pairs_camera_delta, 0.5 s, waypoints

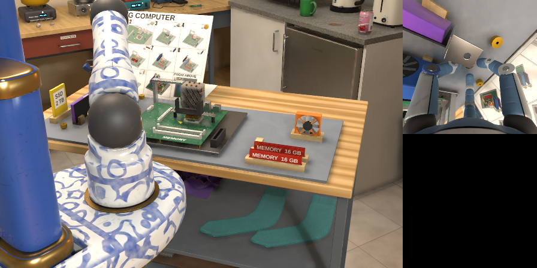R -266 -127 1689, 7 84 54, 35 -53 77, 31, tips 0 -24 147, 20 12 147, -21 12 147. Base. Camera 638, -2 -90 -43

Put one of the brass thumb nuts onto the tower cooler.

position x=+0 y=+11 z=+6 rotation rx=+0.0 ry=-0.1 rz=+0.0 grip=-7 thumb thumb_x=+0 thumb_y=+5 thumb_z=+0 index index_x=-4 index_y=-3 index_z=+0 middle middle_x=+5 middle_y=-3 middle_z=+0 | base forward=+0 left=+0 turn_left=+0.0
